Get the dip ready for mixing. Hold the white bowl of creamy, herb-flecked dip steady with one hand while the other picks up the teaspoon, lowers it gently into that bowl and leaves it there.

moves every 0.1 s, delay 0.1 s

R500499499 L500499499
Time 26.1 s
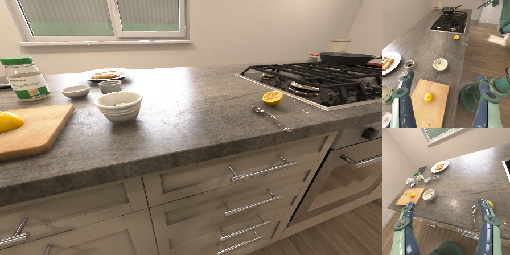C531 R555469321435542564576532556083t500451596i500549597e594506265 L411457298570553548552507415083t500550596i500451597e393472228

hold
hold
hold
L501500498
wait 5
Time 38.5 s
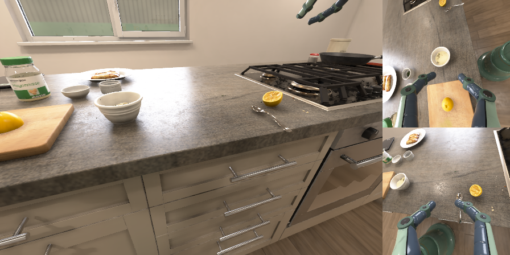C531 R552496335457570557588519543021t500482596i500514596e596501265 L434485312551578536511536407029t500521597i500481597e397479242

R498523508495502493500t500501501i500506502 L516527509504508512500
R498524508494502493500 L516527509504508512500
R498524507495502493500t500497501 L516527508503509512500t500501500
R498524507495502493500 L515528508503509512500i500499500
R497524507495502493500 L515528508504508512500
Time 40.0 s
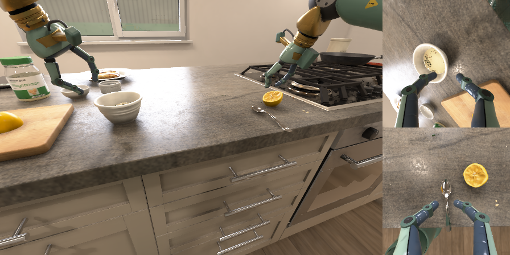C531 R550528345486591540595500532020t500484596i500515596e589502276 L452521324519591536458541419026t500519597i500482597e408490256

hold
R500498498
R500498497 L499498498
hold
L500499498
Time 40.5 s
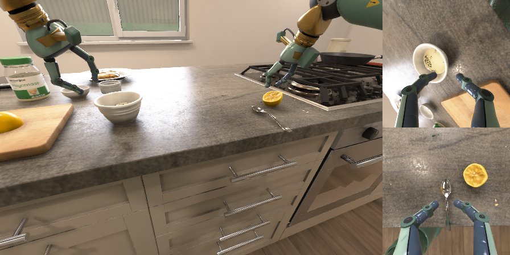C531 R550527345486591540595500532020t500484596i500515596e589502276 L452521323519591536458541419026t500519597i500482597e408490256

hold
hold
hold
hold
R499505498 L498503501
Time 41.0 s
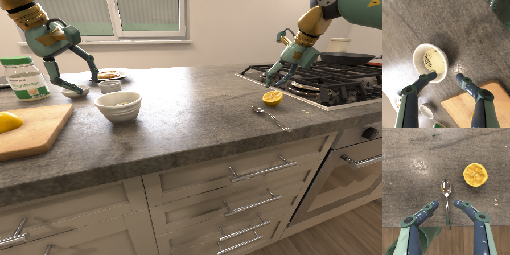C531 R550527345486591540595500532020t500484596i500515596e589502276 L452521323519591536458541419026t500519597i500482597e408490256

R499511498 L497508504
R500518498 L496514507
R501523497 L496518510
R500524497e496512495 L497520511
R500523498e494512496 L498520510501500501500e507503507
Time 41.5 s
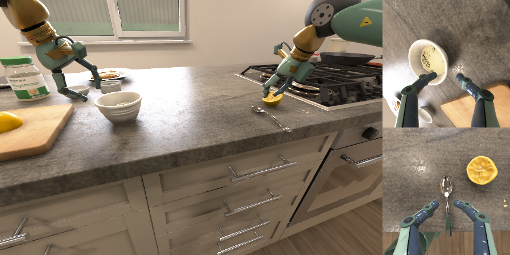C531 R550535344486591540595500532020t500484596i500515596e589505274 L451527327519591536458540419026t500519597i500482597e410492257

R500519499 L499518508e505496507
R500515498 L500514506e504493507
R499511498 L501510504e503494505
R500508498 L500507502e503496505
hold
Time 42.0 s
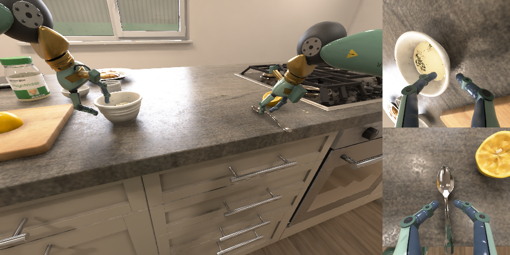C531 R550545344486591540595500532020t500484596i500515596e587509272 L451536332518591536458541419026t500519597i500482597e412491260

R500500499 L500500499
hold
Lt500495500i500506500
hold
Lt500495500i500506500
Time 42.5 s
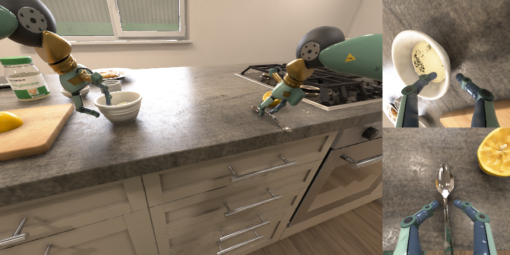C531 R550546344486591540595500532020t500484596i500515596e587509272 L451537332518591536458541419024t500518597i500483597e413490261

Lt500495500i500506500
Lt500495500i500506500
Lt500495500i500506500
Lt500495500i500506500
Lt500495500i500506500
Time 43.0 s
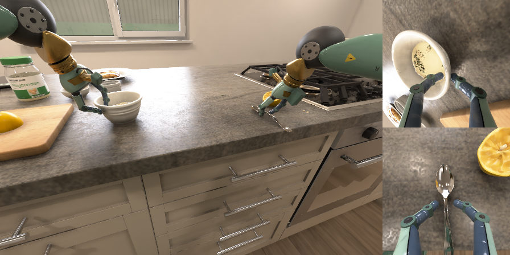C531 R550546344486591540595500532020t500484596i500515596e587509272 L451537332518591536458541419006t500509597i500492597e413490261

Lt500497499i500504498
Lt500492496i500511494
Lt500487492i500519487
Lt500484490i500522484
Lt500485491
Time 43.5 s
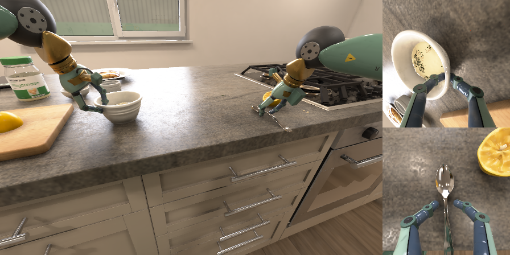C531 R550546344486591540595500532020t500484596i500515596e587509272 L451537332518591536458541419000t500507596i500496597e413490261

Li500522485
Lt500485492
hold
hold
hold
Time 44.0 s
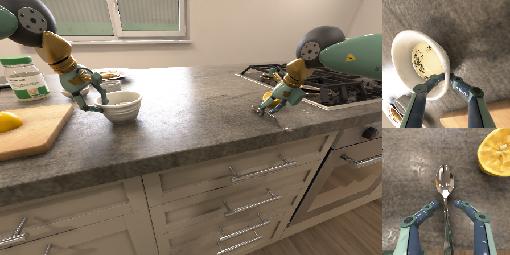C531 R550546344486591540595500532020t500484596i500515596e587509272 L451537332518591536458541419000t500506596i500496596e413490261

hold
hold
Rt500505500i500496500
hold
Rt500505500i500496500
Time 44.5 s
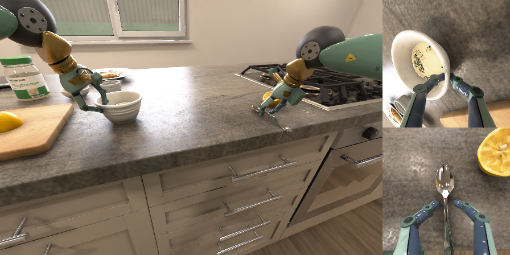C531 R550546344486591540595500532018t500485596i500514597e587509272 L451537332518591536458541419000t500506596i500496596e413490261

Rt500505500i500496500
Rt500504500i500496500
Rt500505500i500495500
Rt500505500i500495500
Rt500505500i500495500
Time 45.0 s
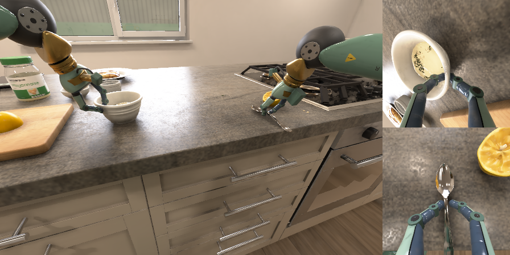C531 R550546344486591540595500532004t500493596i500508597e587509272 L451537332518591536458541419000t500506596i500496596e413490261

Ri500497500
R499497498t500504498i500493497
R499494498t500505497i500492496
R500491499
R500489499501500500500i500494498
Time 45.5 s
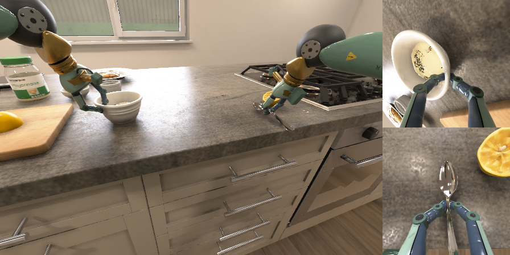C531 R550545344486591540595500532000t500499595i500503596e587509272 L451537332518591536458541419000t500506596i500496596e413490261

R499486498
R499484498i500494497
R500482499
R500481499t500504498i500492496
R500487498t500505498
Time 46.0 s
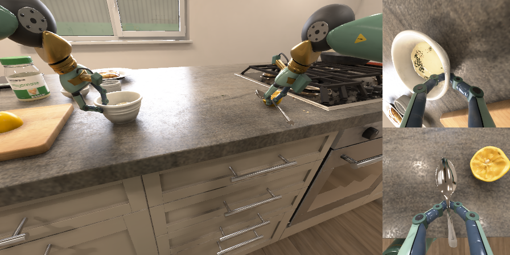C531 R550538344486590540595500532000t500498595i500504597e589506273 L451537332518591536458541419000t500506596i500496596e413490261

hold
hold
Ri500491495
Rt500506497
Ri500490495
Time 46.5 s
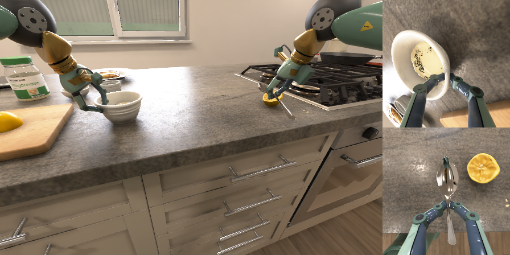C531 R550535344486590540595500532000t500498596i500504596e589505273 L451537332518591536458541419000t500506596i500496596e413490261

hold
hold
Ri500490495
Rt500507497
Ri500489494
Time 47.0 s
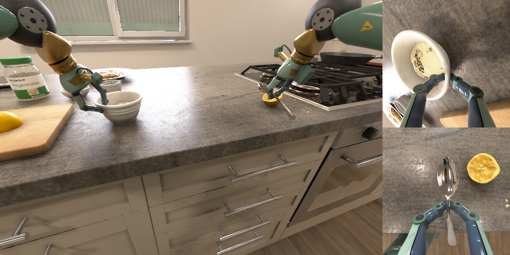C531 R550535344486590540595500532000t500498596i500503596e589505273 L451537332518591536458541419000t500506596i500496596e413490261

Rt500507496
Ri500488494
hold
Rt500507496
Rt500507496i500487493
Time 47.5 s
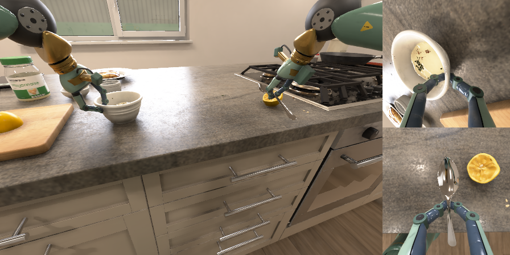C531 R550535344486590540595500532000t500499595i500503596e589505273 L451537332518591536458541419000t500506596i500496596e413490261

hold
Rt500507496i500486492
Rt500508496
hold
hold
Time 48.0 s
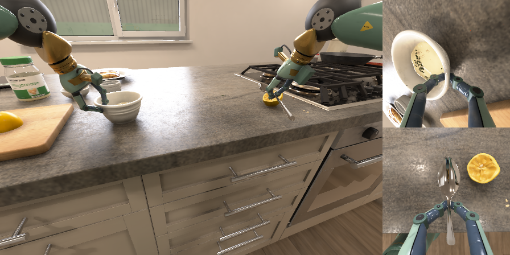C531 R550535344486590540595500532000t500500595i500504597e589505273 L451537332518591536458541419000t500506596i500496596e413490261

Ri500485491
Rt500508495
hold
Rt500509495i500484491
hold
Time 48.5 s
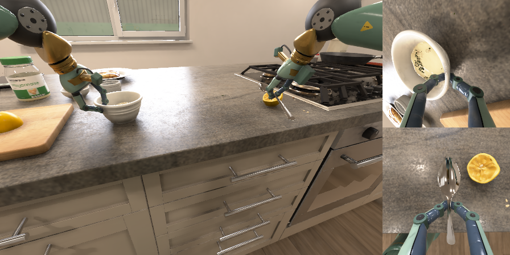C531 R550535344486590540595500532000t500500595i500504597e589505273 L451537332518591536458541419000t500506596i500496596e413490261

hold
Ri500483490
hold
hold
hold
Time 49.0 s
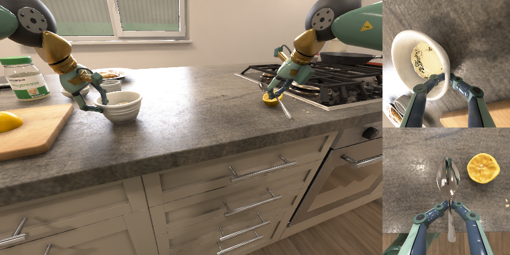C531 R550535344486590540595500532000t500500595i500505597e589505273 L451537332518591536458541419000t500506596i500496596e413490261

hold
hold
hold
hold
hold
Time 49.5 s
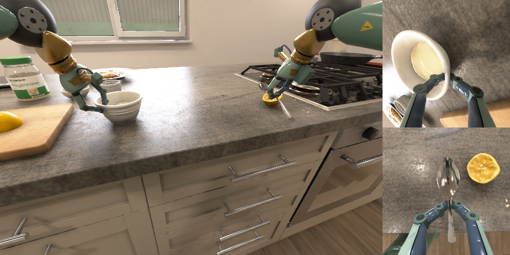C531 R550535344486590540595500532000t500500595i500505597e589505273 L451537332518591536458541419000t500506596i500496596e413490261

hold
hold
hold
hold
hold
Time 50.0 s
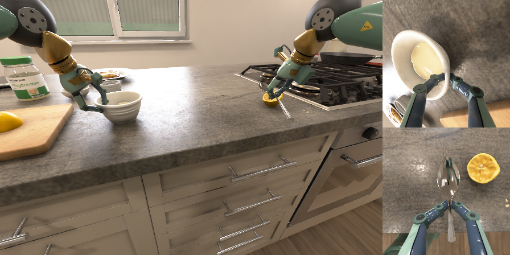C531 R550535344486590540595500532000t500500595i500505597e589505273 L451537332518591536458541419000t500506596i500496596e413490261

hold
R495494498500498500500
R489488498500496499500
R481484498500495499500
R474482498500493500500
